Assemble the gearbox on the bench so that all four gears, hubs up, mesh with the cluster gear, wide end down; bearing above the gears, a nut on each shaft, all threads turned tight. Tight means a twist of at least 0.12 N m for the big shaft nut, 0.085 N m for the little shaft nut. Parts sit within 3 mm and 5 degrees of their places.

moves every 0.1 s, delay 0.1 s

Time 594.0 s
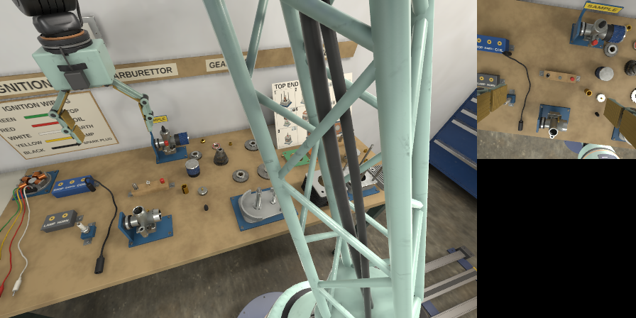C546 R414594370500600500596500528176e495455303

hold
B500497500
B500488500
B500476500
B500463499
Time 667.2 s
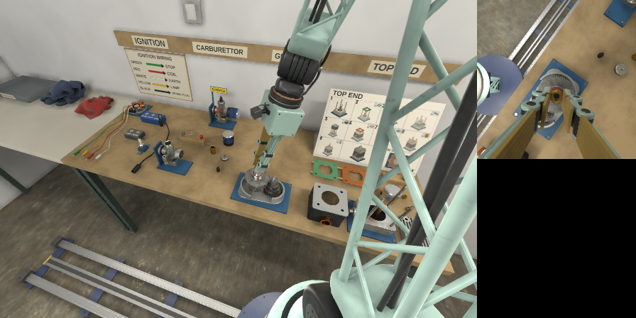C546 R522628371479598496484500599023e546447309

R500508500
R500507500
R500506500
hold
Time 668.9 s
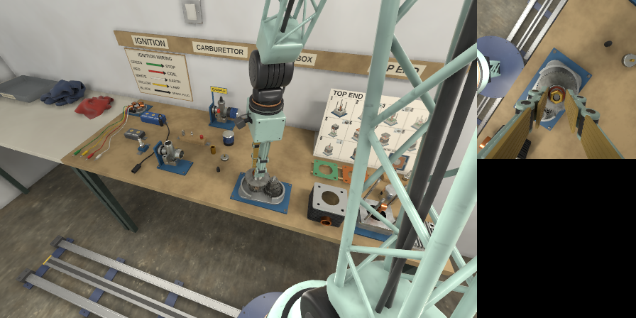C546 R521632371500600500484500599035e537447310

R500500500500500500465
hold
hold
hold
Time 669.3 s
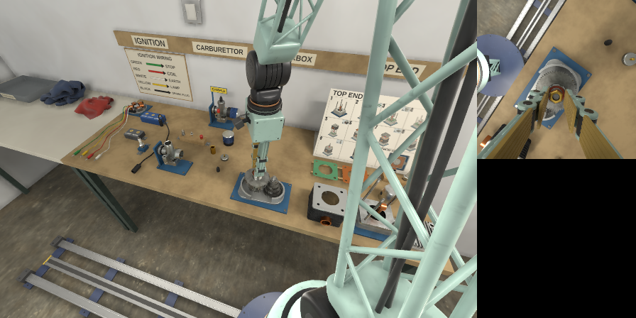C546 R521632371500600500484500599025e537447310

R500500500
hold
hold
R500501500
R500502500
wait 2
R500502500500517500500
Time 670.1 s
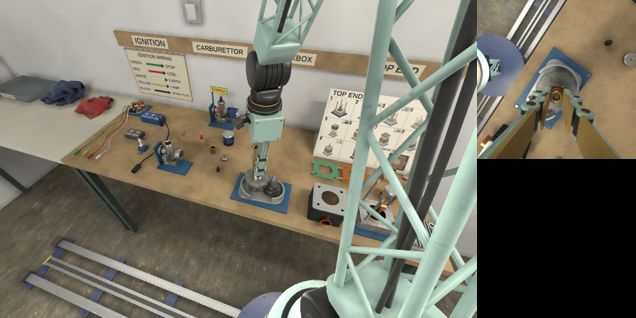C546 R521632371500600500484500599023e537447310

R500502500500534500500
R500502500500542500500
R500502500500543501500
R500502500500543500500
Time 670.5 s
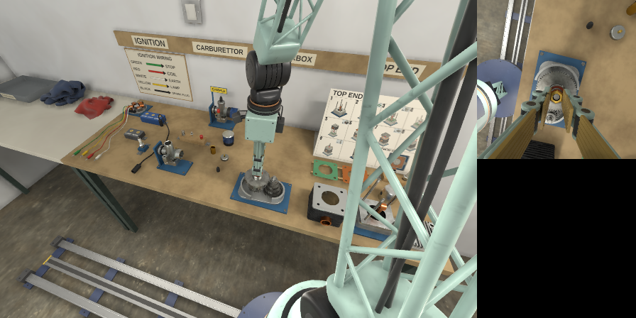C546 R521632371500600500529500596023e537447310

R500502500500543500500
R500502500500543500500
R500502500500544501500
R500502500500544500500
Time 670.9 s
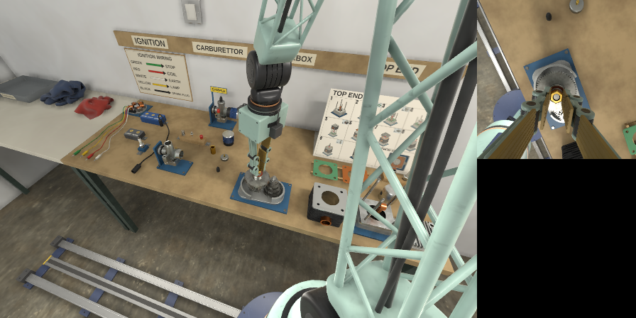C546 R521632371500600500579500561023e537447310

R500502500500543500500
R500502500500543500500
R500502500500543500500
R500502500500543500500
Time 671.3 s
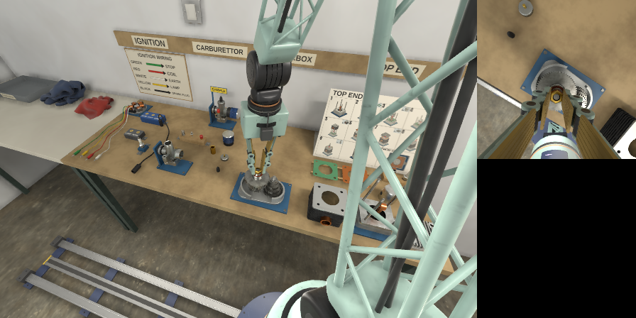C546 R522632371500600500600500504023e537447310

R499502499500543500500
R499502500500543500500
R499502500500543500500
R500502500500543501500
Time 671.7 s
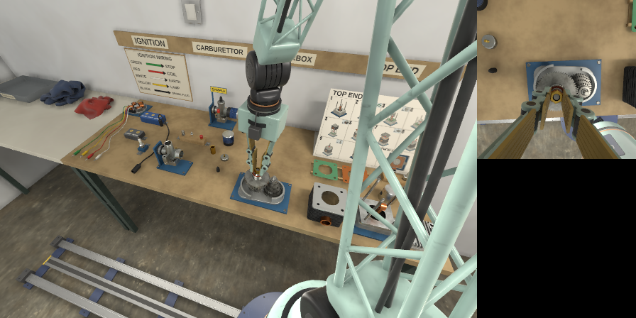C546 R522632371501600500584500446023e537448310

R499502500500544500500
R499502500500544500500
R499502500500543500500
R499502500501543501500
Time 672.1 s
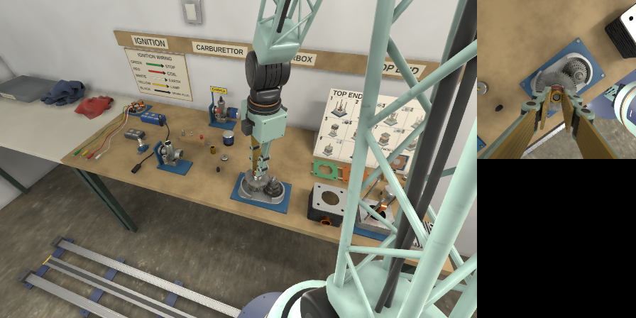C546 R522632371501600500537500407023e537448310

R499501500500543500500
R499501500500543501500
R499501500500543501500
R499501500501543500500
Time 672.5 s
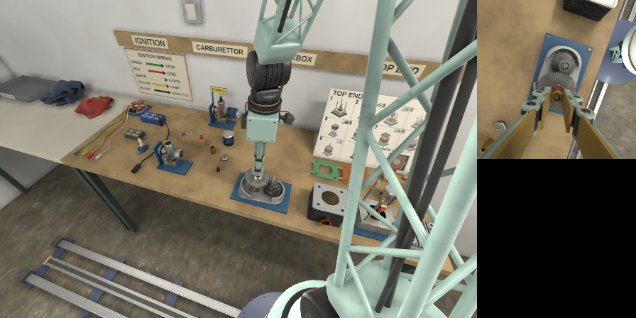C546 R522632371500600499477500403023e537448310

R499501500500543500500
R499501500500543500500
R499501500500543500500
R499501500501536500500
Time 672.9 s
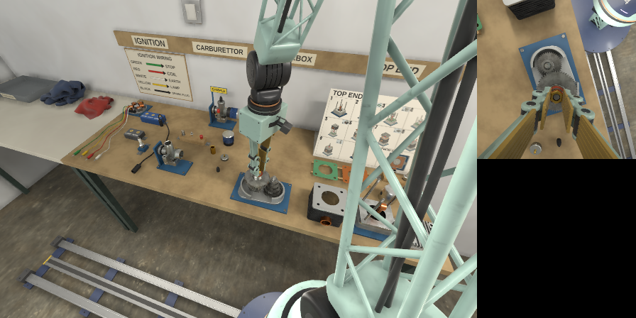C546 R522632371500600499425500434023e537448310

R499501500501520501500
hold
hold
R499501501500500500512
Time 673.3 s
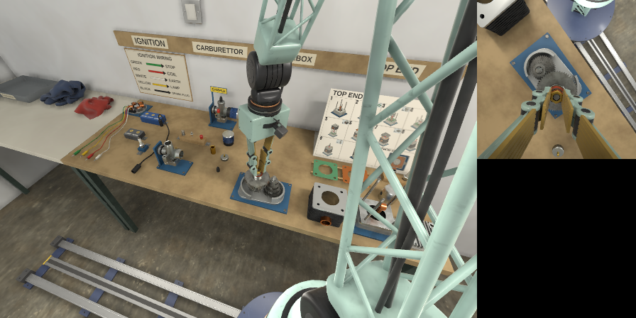C546 R522632371500600500411500454023e537447310

hold
hold
R500500499
R500499499500498500500
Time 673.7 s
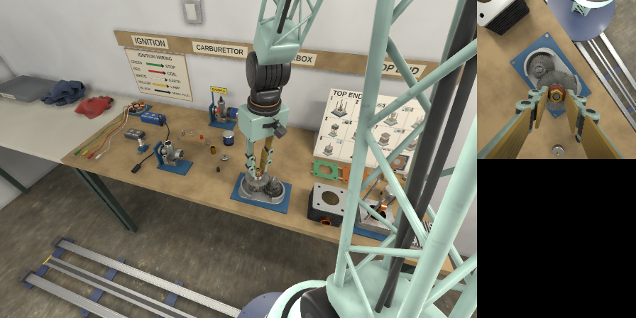C546 R521632371500600500411500454035e537448310

R500500500500484500500
R500500501500468500500
R500500500500459500500
R500500499500457500500
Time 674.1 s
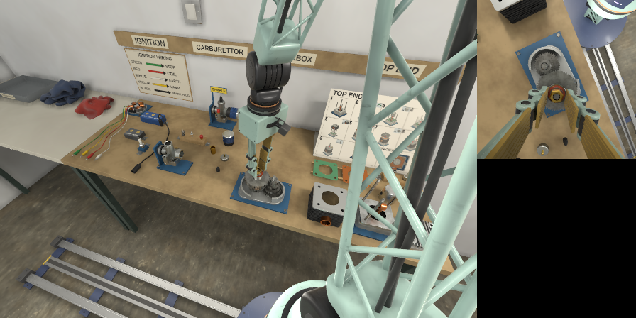C546 R521632371500600500429500430035e537448310

R500500500500458500500
R500500500500458500500
R500500500500457500500
R500500500500457500500
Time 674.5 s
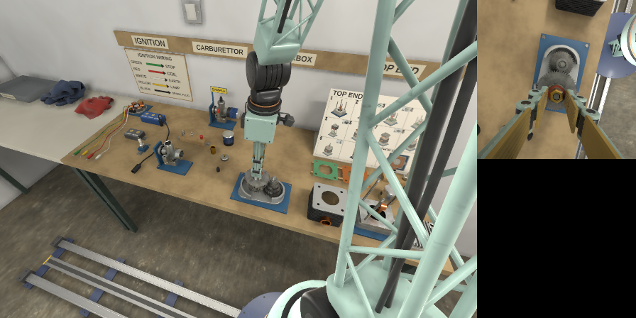C546 R521632371500600500482500402035e537447310

R500500500500457500500
R500500500500457500500
R500500500499457500500
R500500500499458500500
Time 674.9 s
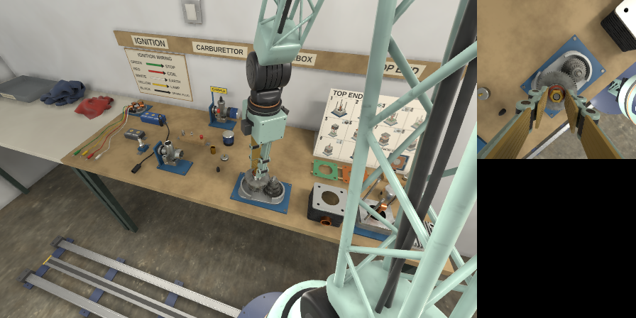C546 R521632371500600500543500410035e537447310

R500500501500458500500
R500500500500457500500
R500500500500457500500
R500500500500457500500
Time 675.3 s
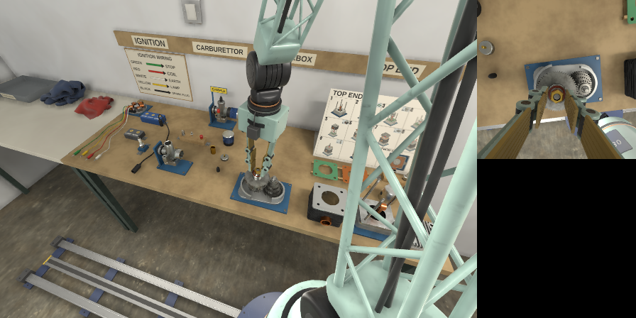C546 R521632371500600500587500452035e537448310

R500500500500458500500
R500500500500458500500
R500500500500457500500
R500500500500457500500
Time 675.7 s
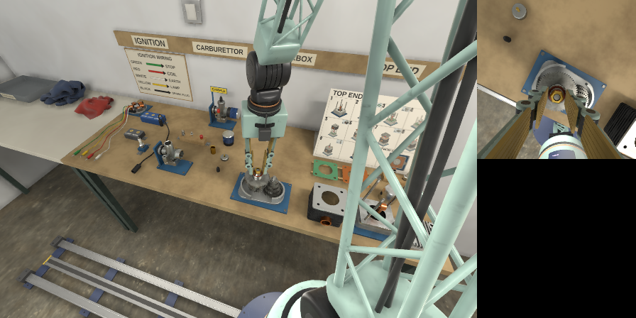C546 R521632371500600500599500511035e537448310

R500500500500458500500
R500500500500458500500
R500500500500457500500
R500500500500457500500
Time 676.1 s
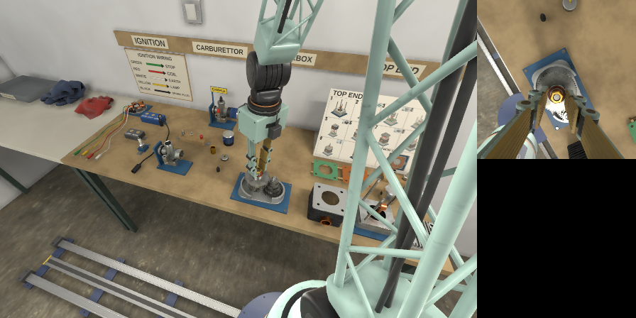C546 R521632371500600500575500566035e537448310

R500500500500457500500
R500500500500458500500
R500500500500457500500
R500500500500457500500
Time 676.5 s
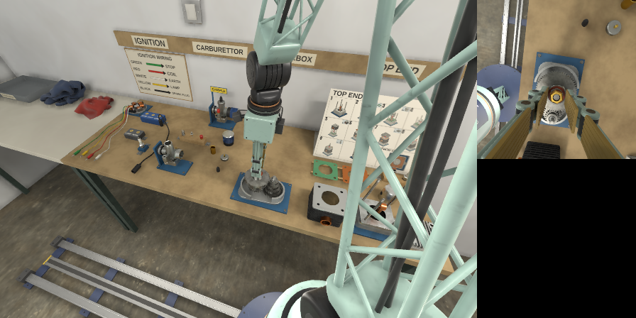C546 R521632371500600500522500598035e537448310

R500500500500457500500
R500500500500458500500
R500500500500458500500
R500500500500457500500
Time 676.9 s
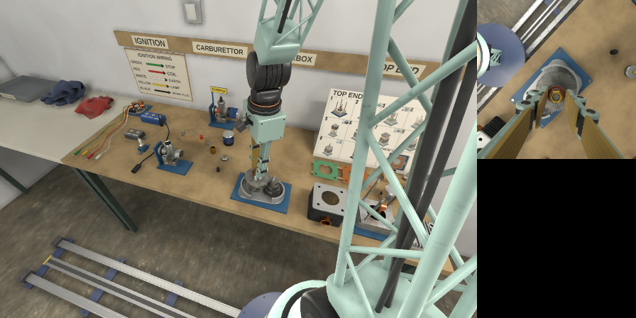C546 R521632371500600500461500592035e537448310

R500500500500457500500
R500500500500461500500
R500500500500476500500
hold
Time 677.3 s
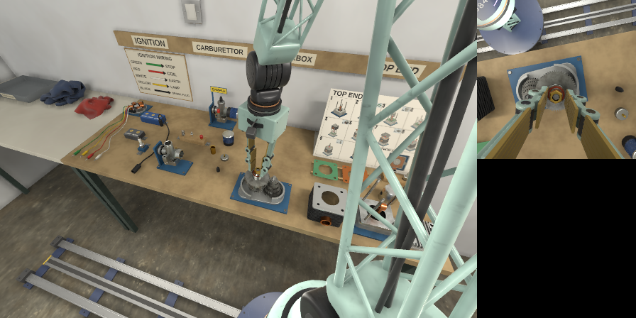C546 R521632371500600500417500556035e537448310

hold
R500500500500501500465
hold
hold
hold
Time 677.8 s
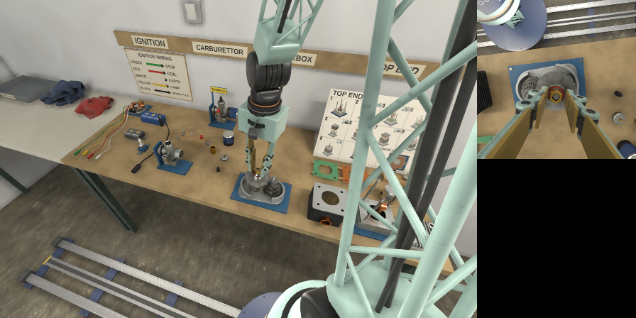C546 R521632371500600500416500554034e537448310

hold
hold
R500500500500504500500
R500500500500519500500
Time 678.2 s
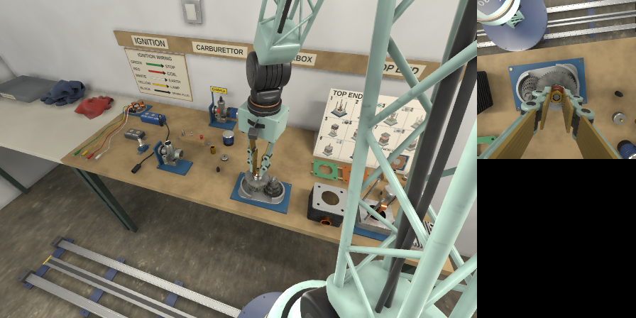C546 R521632371500600500416500554023e537448310

R500500500500534500500
R500500500500541500500
R500500500500542500500
R500500500500543500500
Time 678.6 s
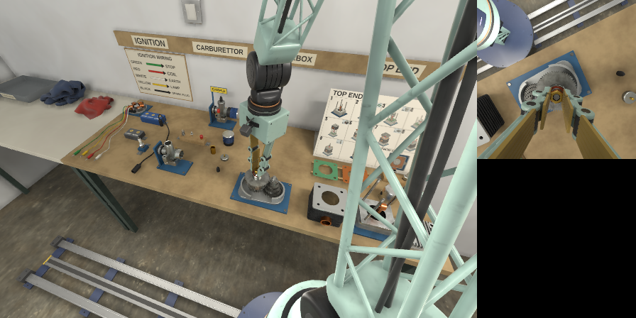C546 R522632371500600500444500583023e537448310

R500500500500543500500
R500500500500543500500
R500500500500543500500
R500500500500543500500
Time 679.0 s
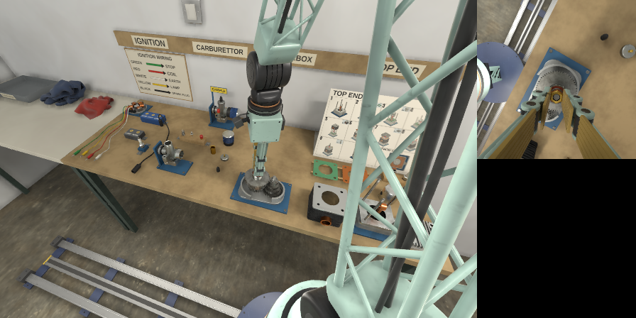C546 R521632371500600500503500600023e537448310

R500500500500543500500
R500500500500543500500
R500500500500542500500
R500500500500542500500
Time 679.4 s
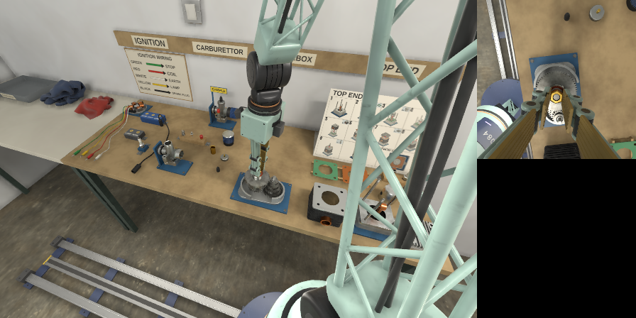C546 R521632371500600500561500580023e537448310

R500500500500543500500
R500500500500543500500
R500500500500543500500
R500500500500543500500
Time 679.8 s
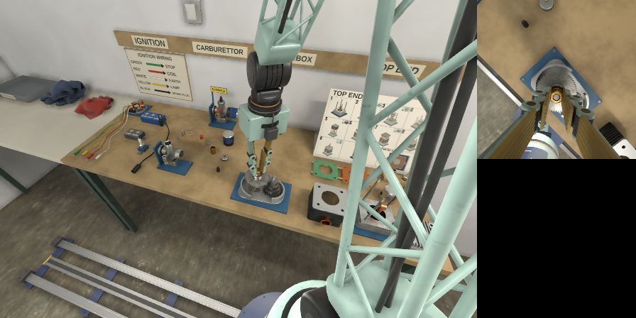C546 R522632371500600500595500530023e537448310

R499500500500543500500
R499500500500543500500
R499500500500542500500
R500500500500542500500
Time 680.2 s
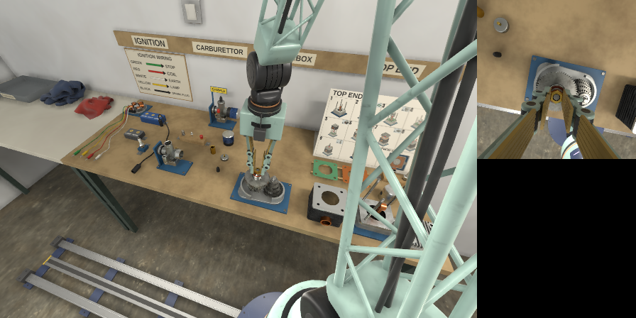C546 R521632371500600500595500469023e537448310

R499500500500543500500
R499500500500543500500
R499500500500543500500
R499500500500543500500
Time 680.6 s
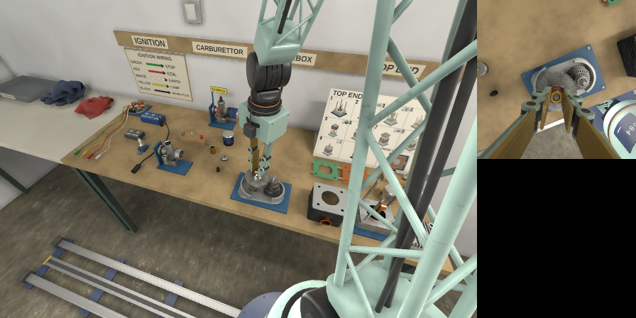C546 R522632371500600500559500419023e537448310

R499500500500542500500
R499500500500542500500
R499500500500543500500
R499500500500543500500
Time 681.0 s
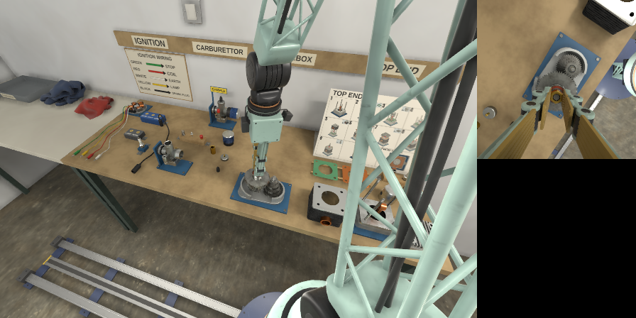C546 R522632371500600500502500400023e537448310

R499500500500543500500
R499500500500543500500
R499500500500542500500
R499500500500542500500
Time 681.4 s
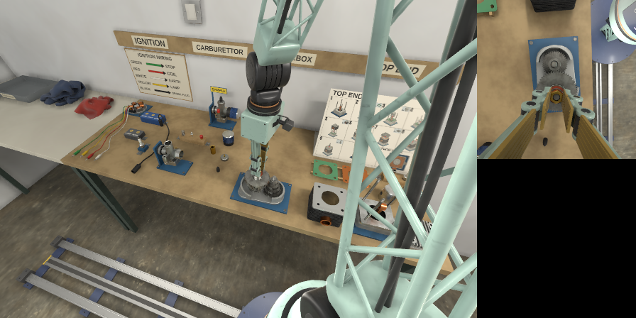C546 R522632371500600500443500418023e537448310

R499500500500536500500
R499500500500521500500
hold
hold
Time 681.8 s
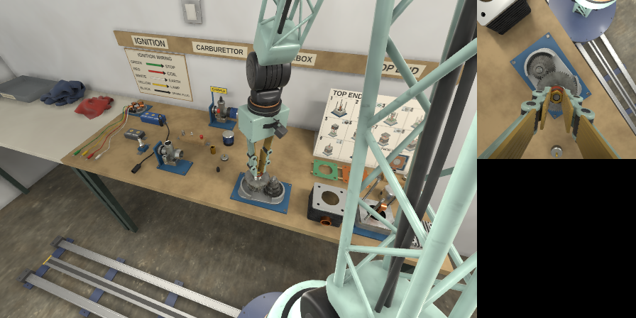C546 R522633371500600500411500454023e537448310

R499500500500499500512
hold
hold
hold
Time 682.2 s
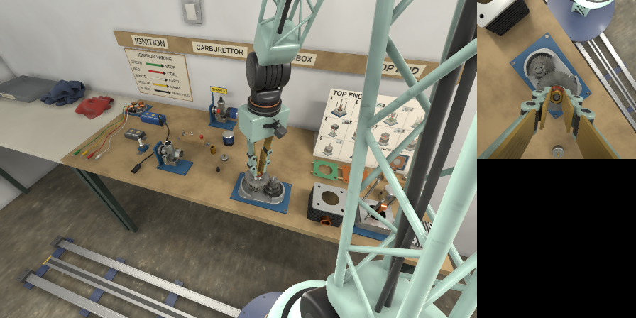C546 R521633371500600500411500455028e537448310

R500500500500499500500
R500500500500486500500
R500500500500469500500
R500500500500459500500
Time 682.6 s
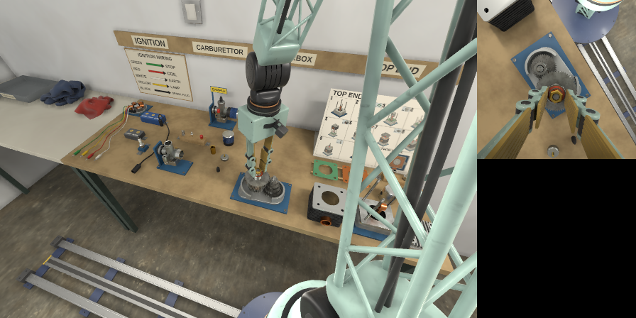C546 R521633371500600500418500443035e536448310

R501500500500457501500
R500500500500457501500
R500500500500457500500
R500500500500458500500
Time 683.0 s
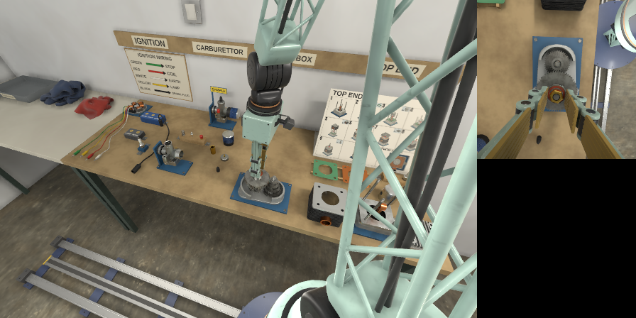C546 R521633371500600500466500406035e537448310

R500500500500458500500
R500500500500457500500
R500500500500457500500
R500500501500457500500
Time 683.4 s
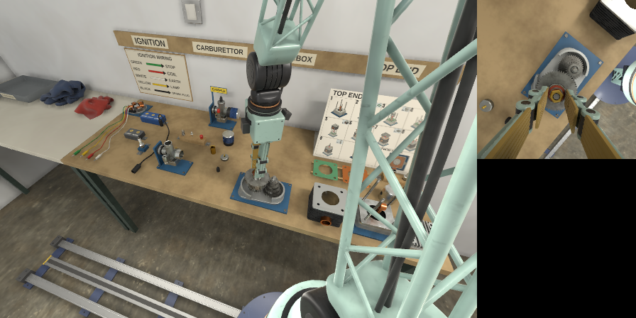C546 R521633371500600500527500404035e537448310

R500500500500457500500
R500500500500458500500
R500500500500458500500
R500500500500457500500
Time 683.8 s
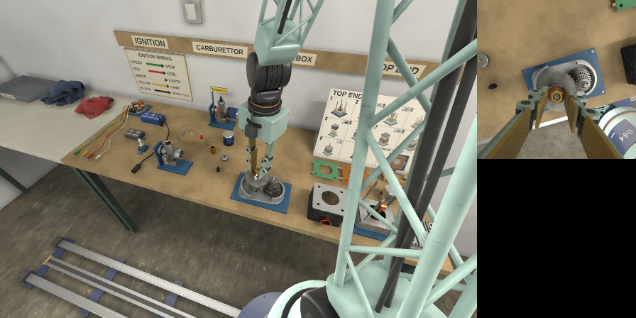C546 R521633371500600500578500437035e537448310

R500500500500457500500
R500500500500457500500
R500500500500458500500
R500500500500458500500
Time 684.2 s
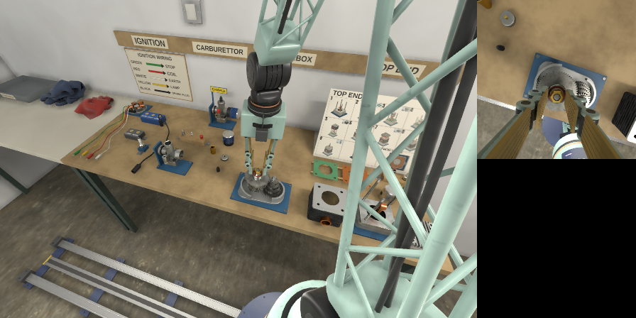C546 R521633371500600500600500494035e537448310

R500500500500457500500
R500500500500457500500
R500500500500458500500
R500500500500458500500
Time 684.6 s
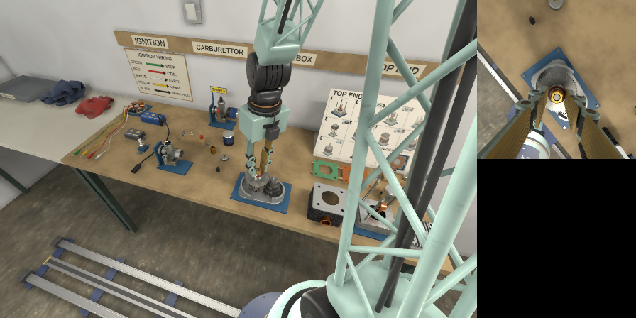C546 R521633371500600500585500553035e537448310

R500500500500457500500
R500500500500457500500
R500500500500457500500
R500500500500458500500
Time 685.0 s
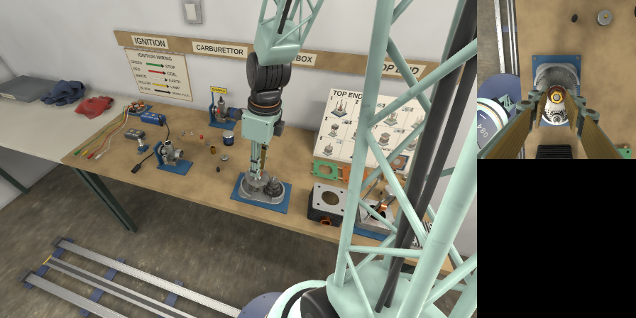C546 R521633371500600500538500592035e537448310

R500500500500457500500
R500500500500457500500
R500500500500457500500
R500500500500458500500
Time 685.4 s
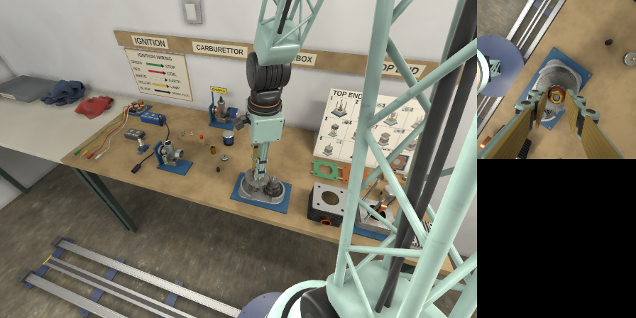C546 R521633371500600500477500597035e537448310

R500500500500458500500
R500500500500457500500
R500500500500460500500
R500500500500475500500
